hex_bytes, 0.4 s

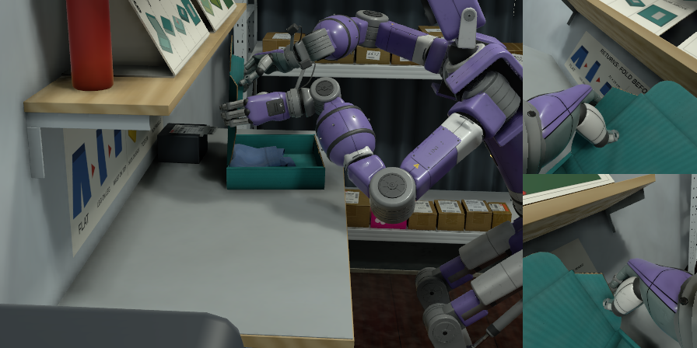R -50 458 2058, -72 57 -40, -49 0 87, 3, tips 16 40 123, 21 57 125, 4 59 125, -13 56 122. L -68 459 1787, -76 26 59, 62 0 79, 19, tips 15 -30 124, 20 -66 125, 4 -62 126, -12 -64 121. Base. Camera 655, 0 33 94, 100 -1 0

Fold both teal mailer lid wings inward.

7F57E7801800800800C618017728117F78638037FF88180180A8B67FA7FF81D804800800800BED8047E280D80A7F78018008008007F87FD811800800800
